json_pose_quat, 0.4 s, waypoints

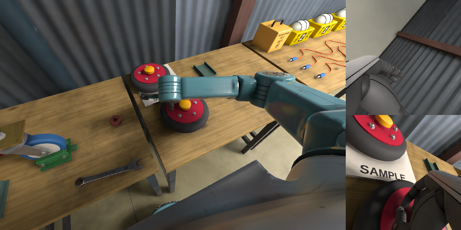R 496 -203 54, 0 1 -100, 77 -64 -1, 1, tips 18 35 106, 19 58 107, 7 43 70. L 434 438 631, 100 -9 2, -8 -96 -26, 96, tips 15 12 123, 21 -106 124, 4 -106 125. Base. Head -25 54. Camera 134 -31 534, 53 -25 -81, -42 -91 0
{"right": {"position": [0.496, -0.203, 0.054], "rotation": [0.004, -0.904, -0.427, 0.001], "gripper": 0.001, "thumb": [0.018, 0.035, 0.106], "index": [0.019, 0.058, 0.107], "middle": [0.007, 0.043, 0.070]}, "left": {"position": [0.434, 0.438, 0.631], "rotation": [0.062, -0.688, 0.120, -0.713], "gripper": 0.096, "thumb": [0.015, 0.012, 0.123], "index": [0.021, -0.106, 0.124], "middle": [0.004, -0.106, 0.125]}, "base": [0.000, 0.000, 0.000], "head": [-0.438, 0.941]}

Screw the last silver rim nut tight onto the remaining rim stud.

{"right": {"position": [0.496, -0.203, 0.053], "rotation": [0.001, -0.929, -0.370, 0.000], "gripper": 0.003, "thumb": [0.018, 0.033, 0.106], "index": [0.019, 0.059, 0.108], "middle": [0.007, 0.043, 0.071]}}
